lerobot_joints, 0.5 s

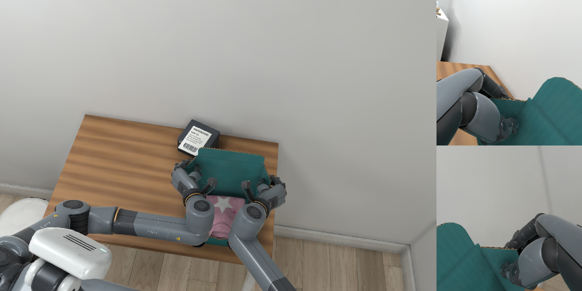R joints 14 70 -36 122 -1 -63 152, 617 -299 198, 75 35 -56, 42 -91 0, 5, tips 17 41 122, 25 60 126, 6 64 124, -14 67 120. L joints 55 6 -72 83 -14 -111 171, 604 -76 200, 87 -16 -46, -18 -98 0, 5, tips 16 -40 122, 24 -58 126, 6 -64 124, -15 -69 121. Torso joints 636. Base. Camera -112 -246 1323, 58 9 -81, 25 -97 8
{"right_j1.pos": 14.0, "right_j2.pos": 70.4, "right_j3.pos": -35.9, "right_j4.pos": 122.0, "right_j5.pos": -1.2, "right_j6.pos": -63.4, "right_j7.pos": 152.4, "right_grip.pos": 5, "right_thumb_x.pos": 16.6, "right_thumb_y.pos": 40.9, "right_thumb_z.pos": 122.5, "right_index_x.pos": 24.6, "right_index_y.pos": 59.9, "right_index_z.pos": 125.7, "right_middle_x.pos": 5.6, "right_middle_y.pos": 64.4, "right_middle_z.pos": 123.9, "right_ring_x.pos": -14.4, "right_ring_y.pos": 66.6, "right_ring_z.pos": 120.3, "left_j1.pos": 54.5, "left_j2.pos": 5.8, "left_j3.pos": -71.6, "left_j4.pos": 83.1, "left_j5.pos": -14.3, "left_j6.pos": -111.1, "left_j7.pos": 171.3, "left_grip.pos": 5, "left_thumb_x.pos": 15.5, "left_thumb_y.pos": -40.0, "left_thumb_z.pos": 122.4, "left_index_x.pos": 24.5, "left_index_y.pos": -58.4, "left_index_z.pos": 125.6, "left_middle_x.pos": 5.6, "left_middle_y.pos": -63.7, "left_middle_z.pos": 123.7, "left_ring_x.pos": -14.6, "left_ring_y.pos": -69.0, "left_ring_z.pos": 120.8, "t1.pos": 635.5, "forward.pos": 0.0, "left.pos": 0.0, "turn_left.pos": 0.0}

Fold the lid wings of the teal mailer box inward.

{"right_j1.pos": 4.4, "right_j2.pos": 66.8, "right_j3.pos": -28.9, "right_j4.pos": 120.8, "right_j5.pos": -10.8, "right_j6.pos": -52.2, "right_j7.pos": 154.9, "right_grip.pos": 26, "right_thumb_x.pos": 16.6, "right_thumb_y.pos": 28.4, "right_thumb_z.pos": 123.3, "right_index_x.pos": 25.3, "right_index_y.pos": 65.9, "right_index_z.pos": 124.5, "right_middle_x.pos": 5.6, "right_middle_y.pos": 72.8, "right_middle_z.pos": 124.5, "right_ring_x.pos": -15.5, "right_ring_y.pos": 75.5, "right_ring_z.pos": 120.6, "left_j1.pos": 37.1, "left_j2.pos": 1.8, "left_j3.pos": -64.6, "left_j4.pos": 80.7, "left_j5.pos": -47.8, "left_j6.pos": -96.2, "left_j7.pos": 172.7, "left_grip.pos": 27, "left_thumb_x.pos": 17.0, "left_thumb_y.pos": -27.0, "left_thumb_z.pos": 123.5, "left_index_x.pos": 25.7, "left_index_y.pos": -69.6, "left_index_z.pos": 124.1, "left_middle_x.pos": 5.6, "left_middle_y.pos": -70.0, "left_middle_z.pos": 124.8, "left_ring_x.pos": -15.1, "left_ring_y.pos": -73.8, "left_ring_z.pos": 120.9, "t1.pos": 635.1, "forward.pos": 0.1, "left.pos": 0.0, "turn_left.pos": 0.0}
